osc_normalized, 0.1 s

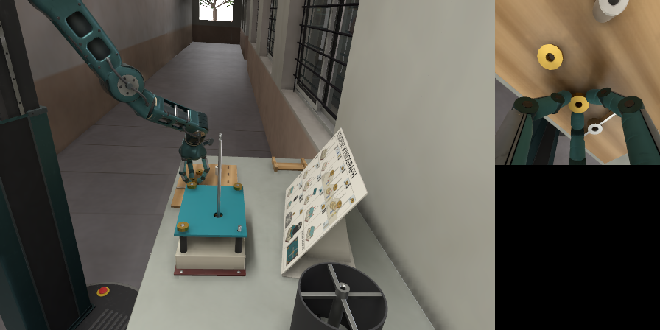R 246 380 27, 0 0 -100, 66 -75 0, 23, tips 0 -18 153, 18 11 153, -17 10 153. Base. Camera 720 -520 586, -26 86 -44, 95 32 6

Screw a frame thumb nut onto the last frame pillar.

[0.000, 0.000, 0.000, 0.000, 0.000, 0.000, 0.90, 0.000, 0.012, -0.003, -0.007, -0.007, -0.003, 0.008, -0.007, -0.003, 0.000, 0.000, 0.000]
